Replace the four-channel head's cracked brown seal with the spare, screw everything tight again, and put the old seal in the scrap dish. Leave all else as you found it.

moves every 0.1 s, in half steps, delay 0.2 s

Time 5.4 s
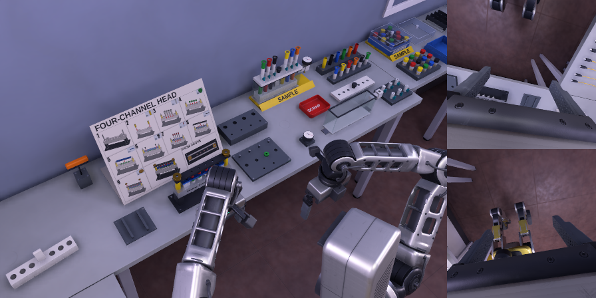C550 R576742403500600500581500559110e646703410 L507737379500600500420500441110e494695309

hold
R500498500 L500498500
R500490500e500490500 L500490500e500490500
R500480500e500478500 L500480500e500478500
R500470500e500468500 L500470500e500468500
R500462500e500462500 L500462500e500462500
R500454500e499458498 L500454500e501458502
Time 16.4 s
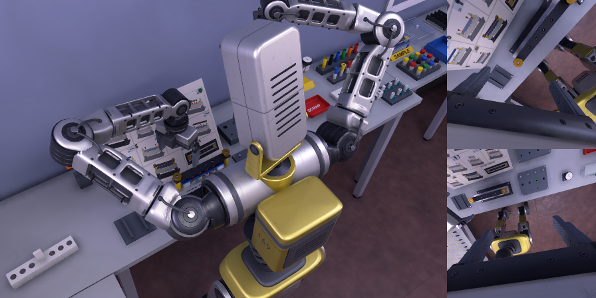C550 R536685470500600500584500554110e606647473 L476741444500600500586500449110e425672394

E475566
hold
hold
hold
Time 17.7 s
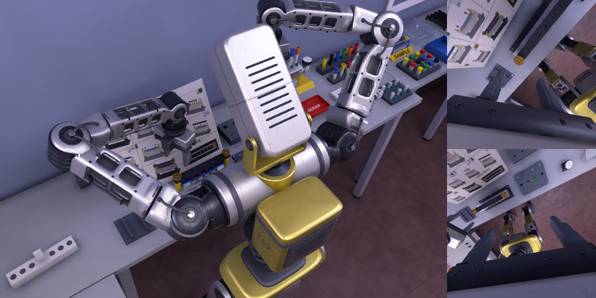C550 R534691470500600500596500530093e605647474 L474743442500600500586500449050e424672393

R477574502500604500500e479508517
R478574500500604500492e476500510
R478576500502604501500e472504513
R478574500502604501491
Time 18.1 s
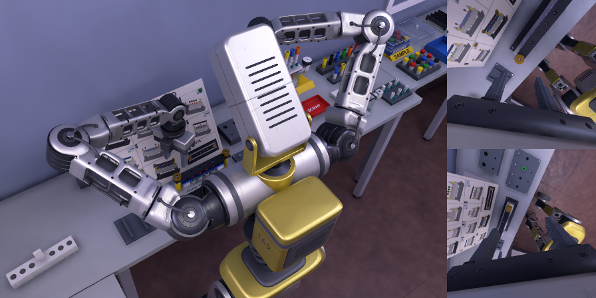C550 R529707471501600500590500457076e602649477 L474744441500600500586500449050e424673392

R477574502499604502500e466502511
R477574502499604502491e461504512
R478574500500604500500e457508514
R480574501500604500494e452510514
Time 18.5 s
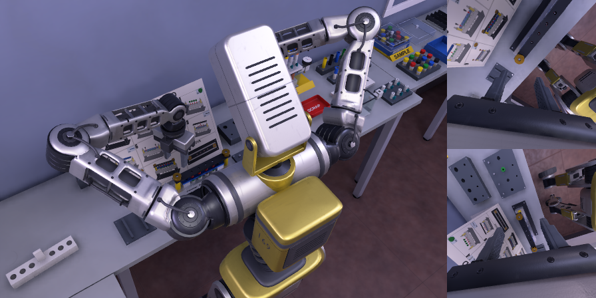C550 R524724471500600500533500406058e594649479 L474744441500600500586500449050e424673392

R482566502502594501500e459516518
R483556500502580501500e467524521
R488540499500556500500e474518514
R492522502500534500500
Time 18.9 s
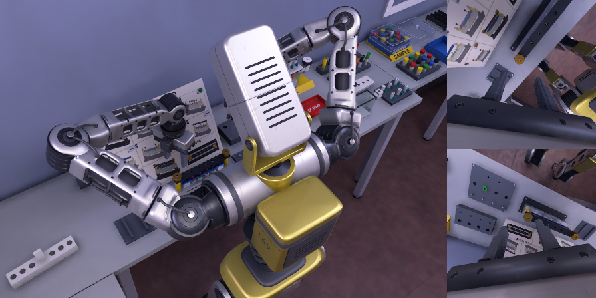C550 R520740471500600500455500411052e583653484 L474744441500600500586500449050e424673392

R497510501502516501500
R500504500500506500497
R500500500500500500497
R500498500500500500497
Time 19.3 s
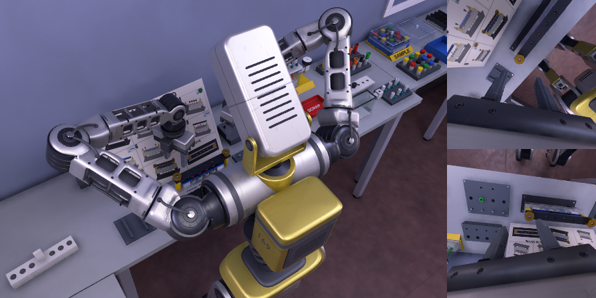C550 R519744471500600500441500419052e580653485 L474744441500600500586500449050e424673392

R500498500500500500497
R500500500500500500497
hold
hold
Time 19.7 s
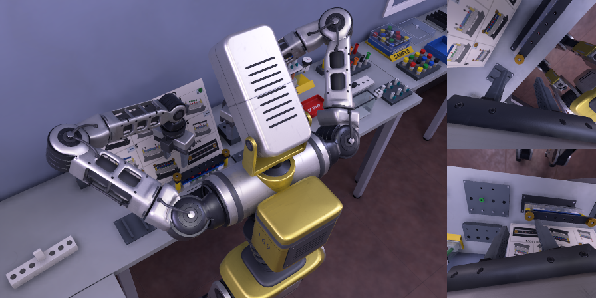C550 R519744471500600500441500419049e580653485 L474744441500600500586500449050e424673392

hold
R497506501500520500500e501512510 L499510502500500500497
R493512500500544500497 L498522506500498500500
R487520498500574500500 L498542511500498500496
R483528496500598500497 L496558509500498500494
R481532497500610500500 L496566507500496500500
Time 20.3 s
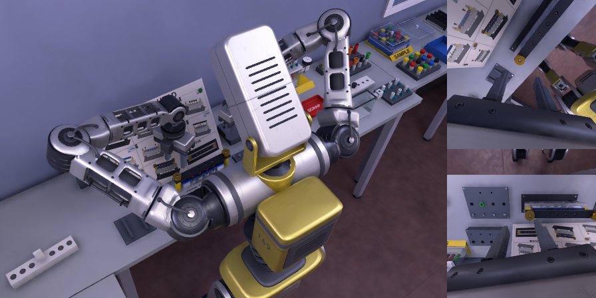C550 R518745471500600500429500430046e579655486 L474746442500600500587500450047e424674393

R482534498500612500500 L498564506e501526520
R484546499500604500500e461516505 L499558504e502522518
R487556498502590501500e473548530 L501550503e502524516
R491560499500560500500e480560537 L501538503e501520510
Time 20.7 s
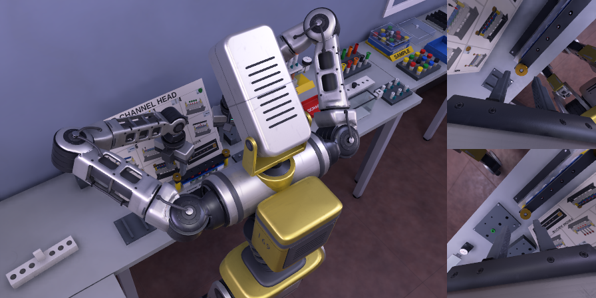C550 R514752471500600500400500501043e569652482 L473760443500600500588500452041e423681397

R496556499500530500497e488558533 L500526500e500512507
R498544499e493546524
R500530500e495532514 L500504500
R500516500500500500500e497518508 L500500500
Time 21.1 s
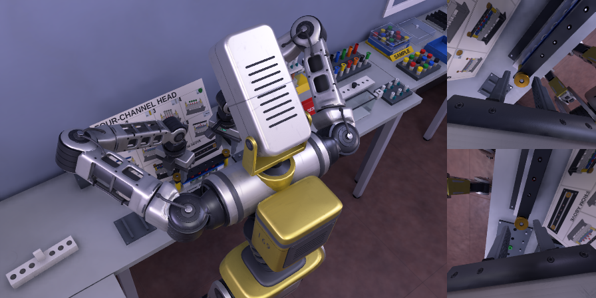C550 R512765470500600500412500547040e564664489 L473768444500600500588500452041e424685400

hold
hold
hold
hold
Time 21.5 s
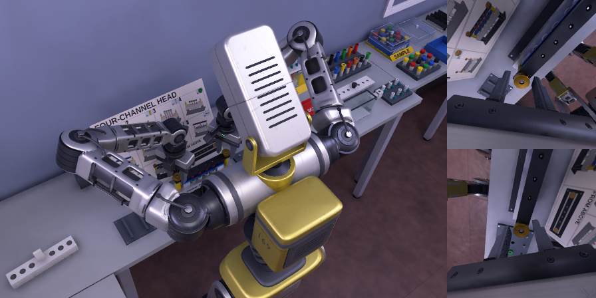C550 R512769470500600500412500548040e564668491 L473769444500600500588500452041e424685400

hold
R500500500500500500460 L500500500500500500460
hold
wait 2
R500500500500474500500e511520512 L500500500500472500500
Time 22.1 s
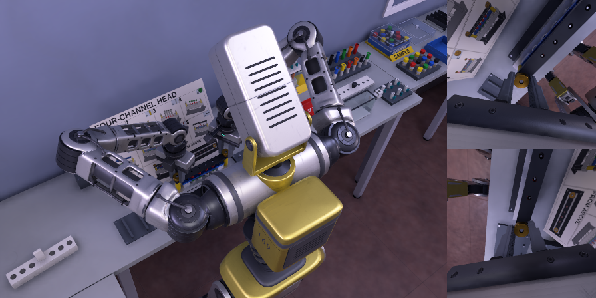C550 R512769470500600500412500548025e564668491 L473769444500600500587500451025e424685400

R500500500500426500500 L500500500500424500500
R500500500500394500500 L500498500500392500500
R500500500500384500500 L500498500500384500500e502498501
R500500500500382500500 L500498500500384500500
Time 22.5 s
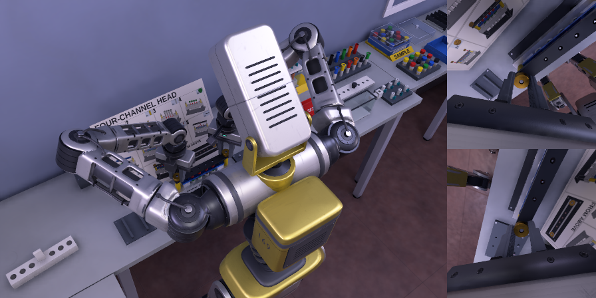C550 R512769470500600500403500524025e565671493 L473769444500600500597500476025e424685400

R500500500499382502500 L500498500500382500500
R500500500500382500500 L500498500500382500500e502496501
R500500500500382500500 L500498500500382500500
R500500500500382500500e505506503 L500498500500382500500
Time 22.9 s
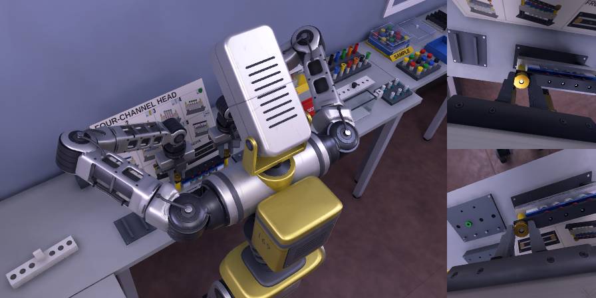C550 R512769470500600500427500432025e568675495 L473769444500600500573500569025e424685400

R500500500500382500500 L500498500500382500500
R500500500500384500500 L500498500500384500500e503494502
R500500500500384500500 L500498500500384500500
R500500500500382500500e503506502 L500498500500382500500
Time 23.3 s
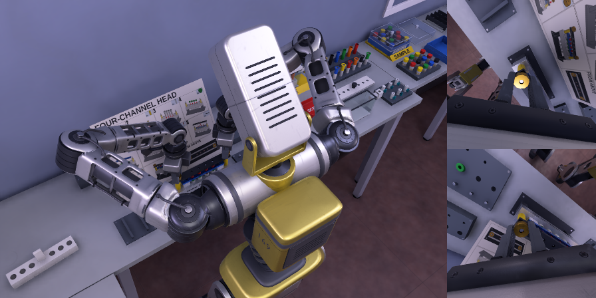C550 R512769470500600500508500400025e569677496 L473769444500600500492500600025e424685400

R500500500500382500500 L500498500500382500500
R500500500500382500500 L500498500500382500500e502496501
R500500500500382500500 L500498500500382500500
R500500500500382500500e503502502 L499498502500382500500
